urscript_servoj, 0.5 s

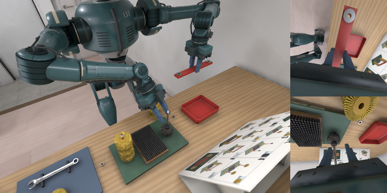R joints 95 17 -112 107 -128 58 -102, 476 33 106, 50 26 -83, -47 88 -2, 40. L joints 95 68 -88 124 -85 94 149, 365 275 194, -1 1 -100, 100 5 -1, 28. Torso joints 373. Base. Camera 804 -205 571, -68 32 -66, 48 88 -6
servoj([1.6519, 0.2914, -1.9528, 1.8752, -2.2426, 1.0095, -1.7719]) # right
rq_move(161) # right
servoj([1.6541, 1.1937, -1.5439, 2.1656, -1.4855, 1.6488, 2.5979]) # left
rq_move(191) # left
set_torso([0.373])
set_base([0.000, 0.000, 0.0000])

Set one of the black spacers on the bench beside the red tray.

servoj([1.6174, 0.3315, -1.9633, 1.8561, -2.4195, 0.9526, -1.7231]) # right
servoj([1.6552, 1.1931, -1.5432, 2.1658, -1.4843, 1.6503, 2.5988]) # left
rq_move(254) # left
